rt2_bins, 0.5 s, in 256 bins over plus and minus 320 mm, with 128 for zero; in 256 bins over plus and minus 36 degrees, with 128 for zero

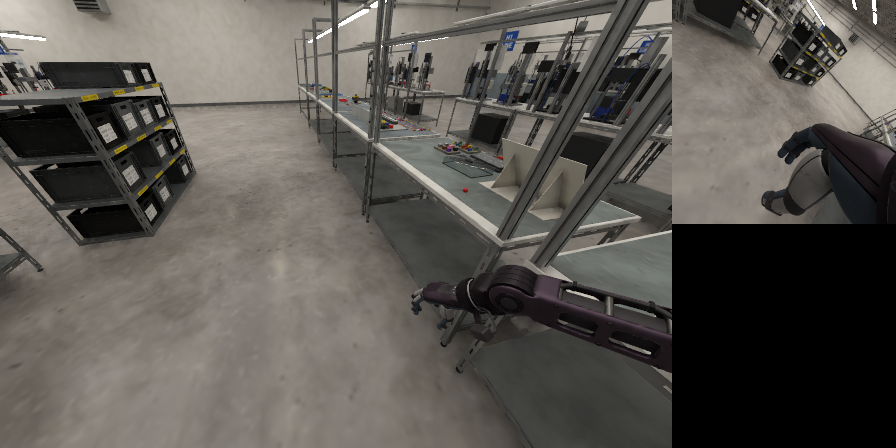R 370 -306 123, 0 0 -100, 87 49 0, 42, tips 13 12 105, 20 67 105, 5 67 105, -8 34 55, -18 33 50. Base. Head -14 35. Camera 136 -25 599, 79 -20 -58, -25 -97 0

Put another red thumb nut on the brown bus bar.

0 128 128 128 128 128 128 120 128 128 128 128 128 128 128 128 128 128 128 128 128 128 128 190 128 128 128 128
